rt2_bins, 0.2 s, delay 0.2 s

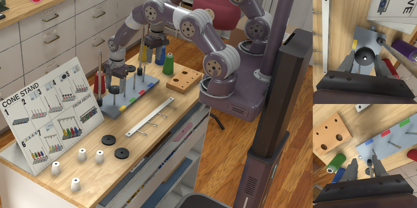R 501 -122 127, 1 0 -100, 32 95 0, 44. L 529 150 91, 1 0 -100, 100 9 1, 58. Base. Camera -371 1495 1188, 37 -72 -59, -85 -51 9

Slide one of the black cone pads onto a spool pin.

0 128 128 128 128 128 128 135 128 128 107 128 128 128 122 128 128 128
